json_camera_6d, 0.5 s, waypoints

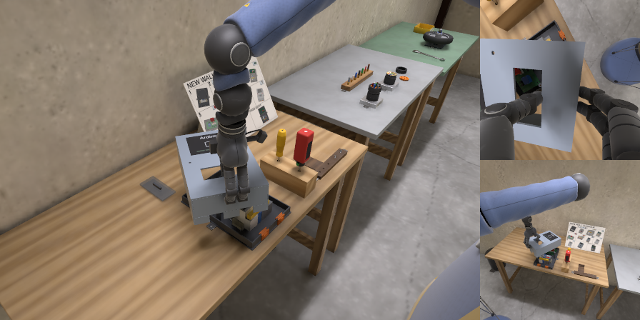R -25 62 875, -4 72 70, 27 68 -68, 56, tips 0 -40 176, 15 39 178, -15 39 178. Base. Camera 790, 2 -80 -60
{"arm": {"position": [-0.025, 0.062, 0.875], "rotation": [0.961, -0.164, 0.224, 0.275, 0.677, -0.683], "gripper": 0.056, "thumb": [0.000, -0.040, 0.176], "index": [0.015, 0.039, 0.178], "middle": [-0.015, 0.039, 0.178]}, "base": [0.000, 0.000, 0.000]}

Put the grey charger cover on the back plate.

{"arm": {"position": [0.079, 0.035, 0.927], "rotation": [0.672, -0.446, 0.591, 0.731, 0.527, -0.433], "gripper": 0.042, "thumb": [0.000, -0.004, 0.164], "index": [0.015, 0.010, 0.170], "middle": [-0.015, 0.011, 0.170]}, "base": [0.000, 0.000, 0.000]}
